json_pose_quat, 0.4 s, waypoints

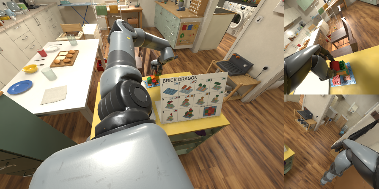R 615 -38 1320, 0 0 -100, 100 0 0, 96, tips 17 -13 122, 29 106 123, 6 107 125, -18 107 121. L 417 705 987, 1 1 -100, 22 -98 -1, 13, tips 15 -25 123, 25 -65 124, 6 -45 64, -14 -43 56. Base. Head 71 49. Camera 74 70 1512, 22 62 -75, 95 -33 0
{"right": {"position": [0.615, -0.038, 1.320], "rotation": [0.001, 0.707, 0.707, 0.002], "gripper": 0.096, "thumb": [0.017, -0.013, 0.122], "index": [0.029, 0.106, 0.123], "middle": [0.006, 0.107, 0.125], "ring": [-0.018, 0.107, 0.121]}, "left": {"position": [0.417, 0.705, 0.987], "rotation": [0.003, -0.994, -0.110, -0.005], "gripper": 0.013, "thumb": [0.015, -0.025, 0.123], "index": [0.025, -0.065, 0.124], "middle": [0.006, -0.045, 0.064], "ring": [-0.014, -0.043, 0.056]}, "base": [0.000, 0.000, 0.000], "head": [1.238, 0.854]}

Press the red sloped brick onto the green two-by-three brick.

{"right": {"position": [0.617, -0.034, 1.320], "rotation": [0.001, 0.707, 0.707, 0.000], "index": [0.029, 0.106, 0.124]}, "left": {"position": [0.417, 0.705, 0.993], "gripper": 0.015, "thumb": [0.015, -0.024, 0.123], "index": [0.025, -0.068, 0.125], "ring": [-0.013, -0.043, 0.056]}}
